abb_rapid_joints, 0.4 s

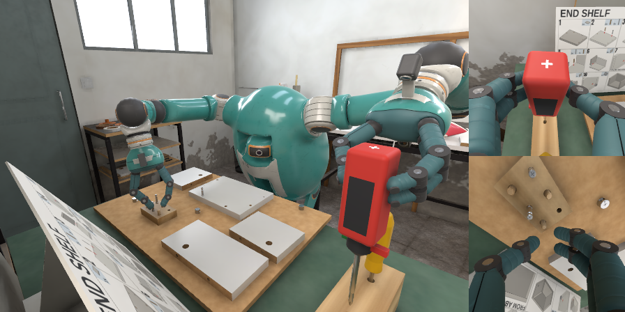R joints 115 35 -67 67 97 -86 -89, 593 27 78, 0 26 -97, -83 54 14, 17, tips 0 -18 145, 12 17 147, -12 16 146. L joints 141 119 -102 101 -83 43 -85, 586 506 272, 86 -8 -50, -11 -99 -2, 35, tips 0 26 145, 12 -27 146, -12 -27 146. Torso joints 390. Base. Camera 874 567 391, -69 -64 -32, -67 74 -3
T_ROB_R: MoveAbsJ [114.5,35.4,-66.9,67.4,97.5,-85.6,-88.7], vmax, fine, tool0;
T_ROB_R: g_MoveTo 17.3;
T_ROB_R: Set_thumb [0.0,-17.7,145.4];
T_ROB_R: Set_index [11.5,16.9,146.6];
T_ROB_R: Set_middle [-11.5,16.5,146.4];
T_ROB_L: MoveAbsJ [141.4,118.9,-102.0,100.7,-83.0,42.7,-84.6], vmax, fine, tool0;
T_ROB_L: g_MoveTo 35.4;
T_ROB_L: Set_thumb [0.0,25.7,144.7];
T_ROB_L: Set_index [11.5,-26.9,146.2];
T_ROB_L: Set_middle [-11.5,-26.7,146.1];
Set_torso [390.0];
Set_base [0.0,0.0,0.0];

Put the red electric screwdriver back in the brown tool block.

T_ROB_R: MoveAbsJ [114.5,35.5,-66.9,67.5,97.5,-85.6,-88.7], vmax, fine, tool0;
T_ROB_R: Set_thumb [0.0,-17.8,145.4];
T_ROB_R: Set_index [11.5,17.0,146.5];
T_ROB_R: Set_middle [-11.5,16.6,146.4];
T_ROB_L: MoveAbsJ [140.4,119.1,-101.9,101.8,-85.8,42.2,-81.0], vmax, fine, tool0;
T_ROB_L: g_MoveTo 20.9;
T_ROB_L: Set_thumb [0.0,-6.0,130.7];
T_ROB_L: Set_index [11.5,-1.7,137.9];
T_ROB_L: Set_middle [-11.5,-1.0,137.3];
